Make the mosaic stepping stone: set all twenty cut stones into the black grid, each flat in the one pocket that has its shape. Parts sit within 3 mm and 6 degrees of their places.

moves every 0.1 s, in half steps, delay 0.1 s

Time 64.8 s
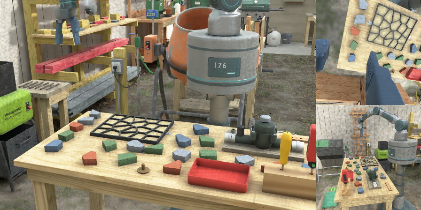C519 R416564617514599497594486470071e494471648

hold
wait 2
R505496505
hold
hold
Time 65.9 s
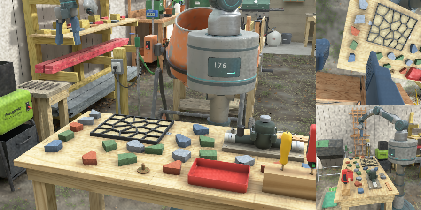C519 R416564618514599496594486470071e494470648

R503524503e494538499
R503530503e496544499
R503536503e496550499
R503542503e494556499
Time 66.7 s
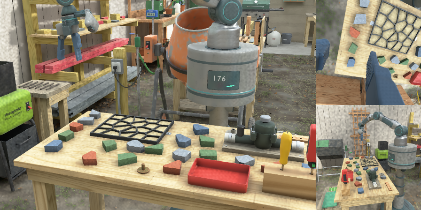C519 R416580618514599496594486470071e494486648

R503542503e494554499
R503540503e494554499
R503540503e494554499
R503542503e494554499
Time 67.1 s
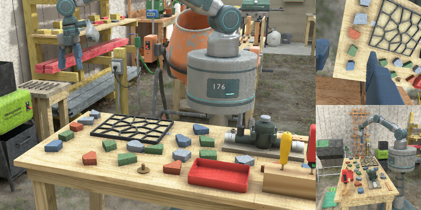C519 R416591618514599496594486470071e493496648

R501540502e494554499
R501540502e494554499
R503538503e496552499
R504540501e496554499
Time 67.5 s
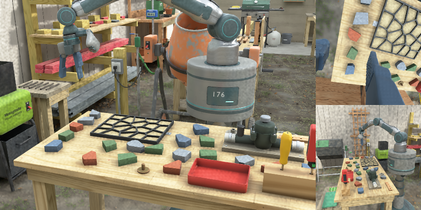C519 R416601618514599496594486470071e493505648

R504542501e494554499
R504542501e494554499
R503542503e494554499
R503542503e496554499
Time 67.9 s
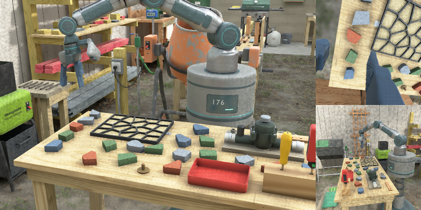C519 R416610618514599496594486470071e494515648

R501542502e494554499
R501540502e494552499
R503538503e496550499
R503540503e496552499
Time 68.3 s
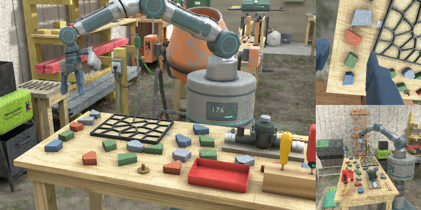C519 R416620618514599496594486470071e493525648

R504540501e496554499
R502544500e494556499
R502544500e494554499
R503540503e494552499
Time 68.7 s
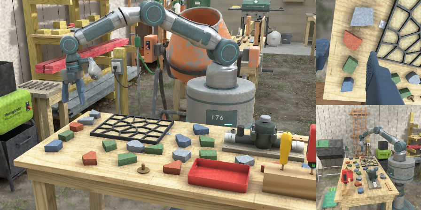C519 R416629618514599496594486470071e493534648

R503538503e496550499
R503538503e496552499
R501538502e496552499
R502534500e496550499
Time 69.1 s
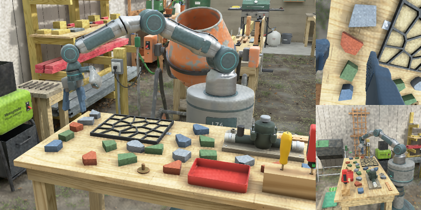C519 R416638618514599496594486470071e493543648

R504528501e498546500
R504520501e496536499
R503512503e496524499
hold
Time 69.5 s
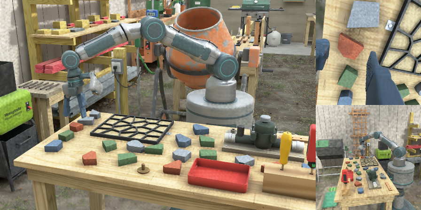C519 R416644618514599496594486470071e494551648

hold
hold
R499520504
R497540505
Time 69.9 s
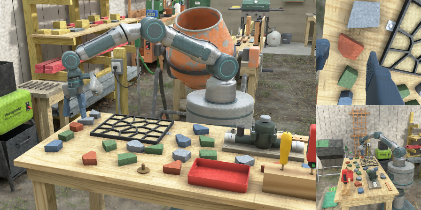C519 R416645618514599496594486470071e494552649

R499548504
R501538502
R503524503
R501514502
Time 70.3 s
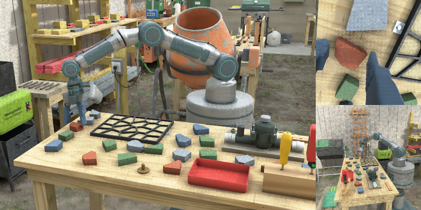C519 R416654618514599496594485470071e492556648

R500504502
R500500502
hold
hold
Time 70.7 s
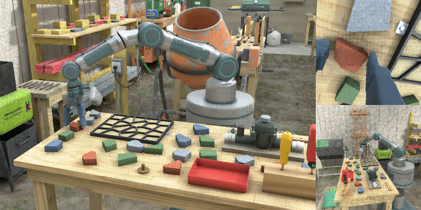C519 R415656619514599496594486470071e491557648

R502498500500500500479
hold
hold
R503498503
hold
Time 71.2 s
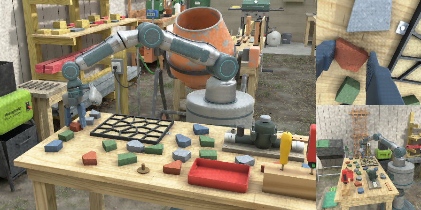C519 R415656618514599496594486470061e491558648

hold
hold
R501480502
R505460503
R519446505
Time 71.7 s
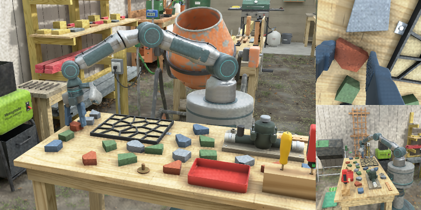C519 R415655619514599496594485470061e491557648

R543444510500498500500
R578452519500494500500
R607464526500490500500
R624478530500488500500
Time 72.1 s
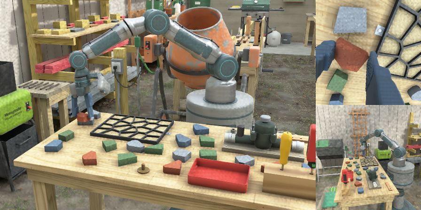C519 R427644621514599496595486473061e499543650

R626490531500488498500
R628496531500490498500
R626498531500490498500
R628496531500488498500
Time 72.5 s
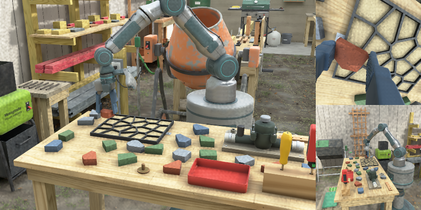C519 R450643627514599497597486480061e515524654

R626496531500488498500
R626496531500490498500
R626500531500490498500
R620510529500490498500
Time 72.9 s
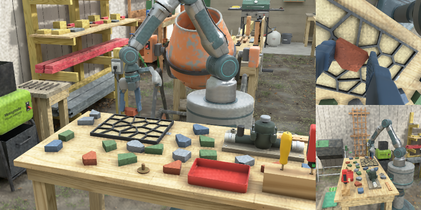C519 R480643634514599499598486489061e531512658

R608522529500490498500
R577528521500492498500
R547526511
R519516505
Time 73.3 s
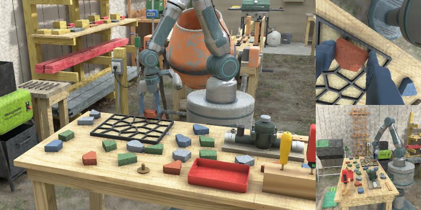C519 R499648639514599500599486495061e541507661

R508508502
hold
hold
hold
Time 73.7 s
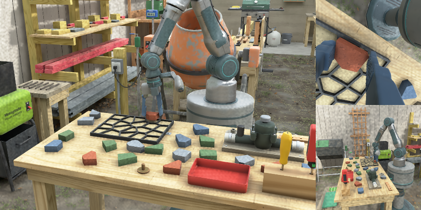C519 R501650639515599500599485495061e540507660

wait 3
R500498502
hold
hold
R502496500
hold
R504498499500498502500
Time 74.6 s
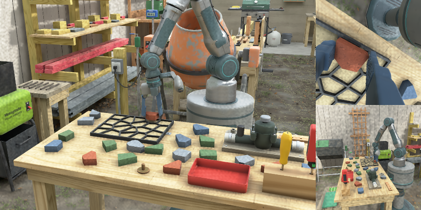C519 R501650639515599500599485495061e540507660

R505502497
R505504497
R504506501
R501506502
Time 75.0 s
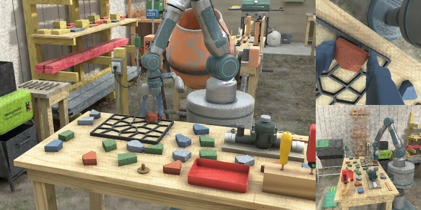C519 R501651638514599500599486496061e540507659

R501506502
R502506500
R502508500
hold
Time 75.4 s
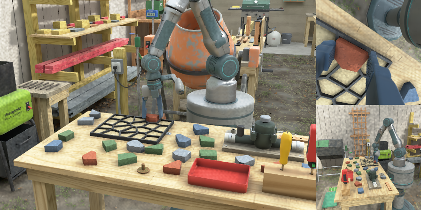C519 R501653638514599500599486496061e538508659

hold
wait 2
R501498502500500500510
R501498502500500500504
hold
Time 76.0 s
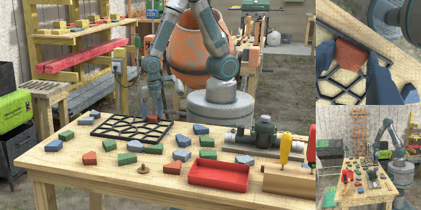C519 R501654638515599500599485496061e537509658

hold
hold
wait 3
R502480500
R502462499
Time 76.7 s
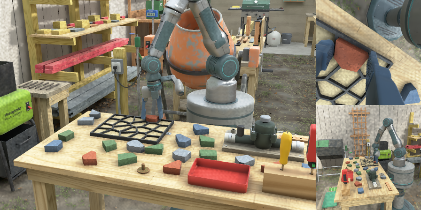C519 R501654638515599500599486496065e537509658

R499450485500496500500
R494452466500490500500
R484470432500484500500
R476490406500478500500
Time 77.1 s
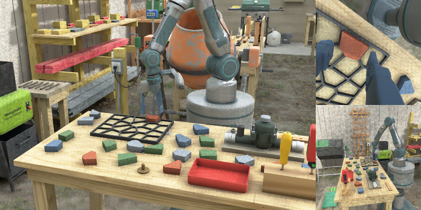C519 R500645634514599501599486499065e544506659

R471500392500472500500
R472500388498470500500
R474500389498472500500
R472500388498472500500
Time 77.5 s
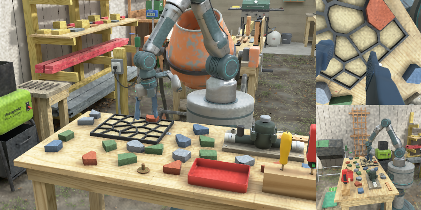C519 R494644613514599504597485518065e539511648

R470500388498472500500
R470500388498472501500
R473504392498474501500
R476508404498476501500
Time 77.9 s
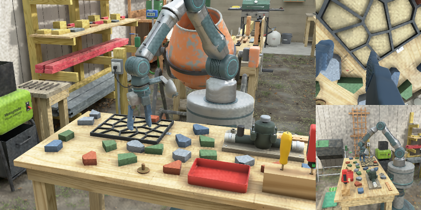C519 R488644588514599507592485537065e533520634

R482510432498482500500
R489508462498490500500
R496504485
hold
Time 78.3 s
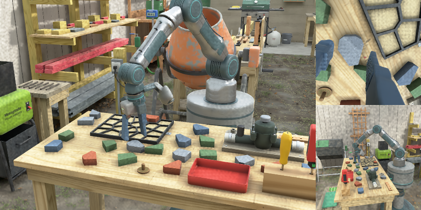C519 R483647573513599509586484549065e529528624

R501498502498500501500
hold
hold
R500512500
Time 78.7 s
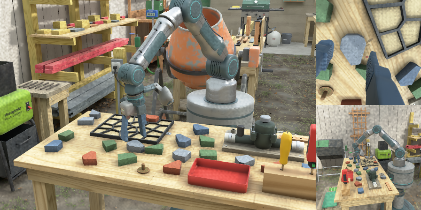C519 R483647572512599508586485550065e529529624

R496526499
R496532499
R500526500
R501518502
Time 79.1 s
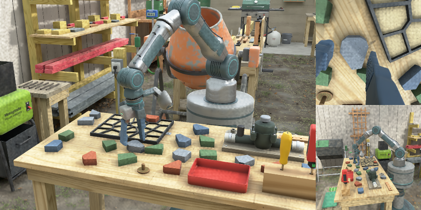C519 R482652572513599508586485550065e527531622

R501512502
hold
R500500500
R500498500500500500478
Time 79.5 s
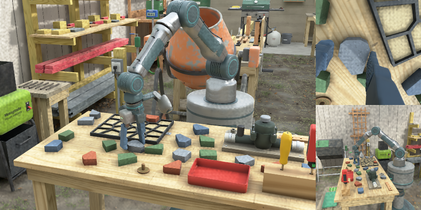C519 R482655572513599508586485550065e526533621

hold
hold
hold
hold
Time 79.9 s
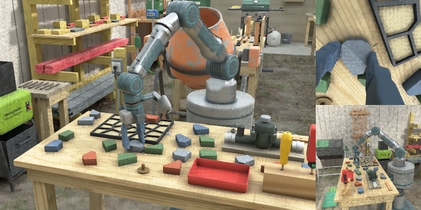C519 R482655572513599508586485550053e526533621

hold
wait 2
R504478501
R503460505500498502500
R501446521500490502500
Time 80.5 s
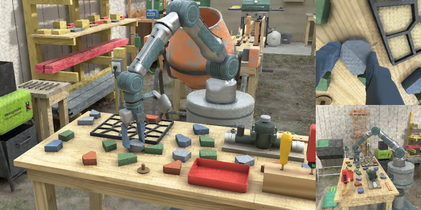C519 R482653572513599508586485550053e527533621

R499444547500476500500
R494450583500454500500
R490462617500434500500
R488480633502424500500
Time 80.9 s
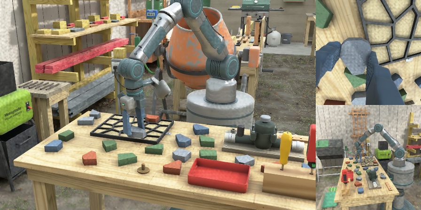C519 R481644581511599509575486565053e530524629

R488492635502422499500
R487496631502422499500
R485498628502422500500
R487502622501424502500
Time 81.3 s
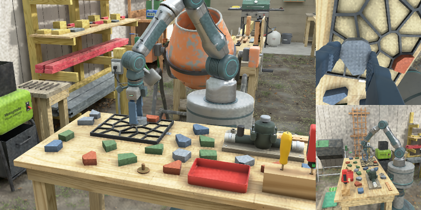C519 R478642612504599514521486597053e533515643

R487506610503432503500
R491510578504450501500
R495512544502470500500
R497516520
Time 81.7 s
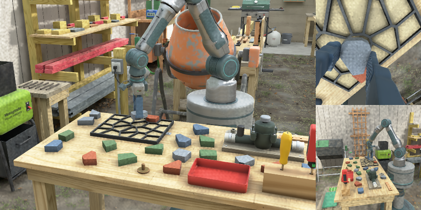C519 R476644632497599515478485596053e535511653

R500520508
R503518503
R504514501
R502504500
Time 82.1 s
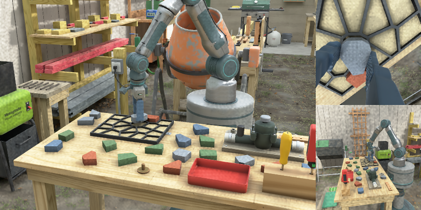C519 R475648633497599515476484596053e533512652

R502498500500498500500
hold
hold
R502498500
R502502500
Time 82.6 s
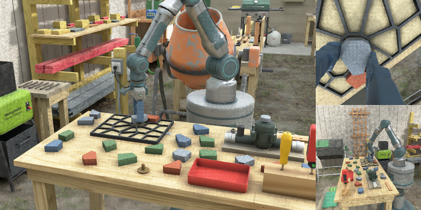C519 R475649633496599515475484595053e532513652

R502504499498500501500
R504504499
R504504501
R501506502
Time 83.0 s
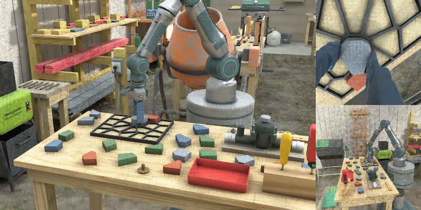C519 R476650633496599514475485596053e532513652

R501508502
R501508502
R502506500
hold
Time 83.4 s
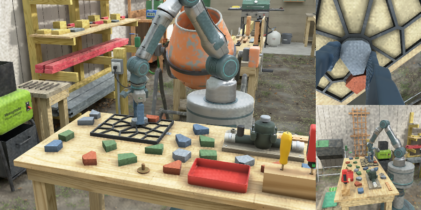C519 R476653633496599514475485596053e531514651

hold
hold
R501498502500500500510
R501498502500500500504
hold
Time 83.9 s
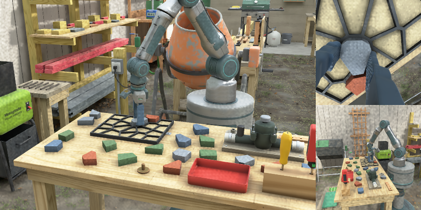C519 R475653633496599515475485596055e530514651

hold
hold
hold
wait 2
R504480501
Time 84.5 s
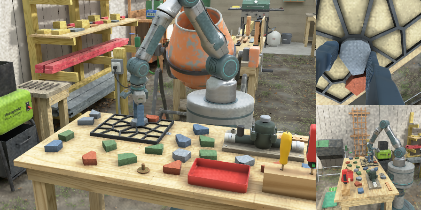C519 R475653633496599515475485596057e530514651

R504464499
R512452486500504500500
R525454467500510500510
R545468435500520500500
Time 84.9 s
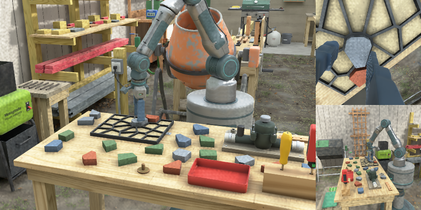C519 R477646631496599515477485596057e534512652

R563488410500530500500
R571498396498534500500
R574500392499534498500
R574500390499534498500
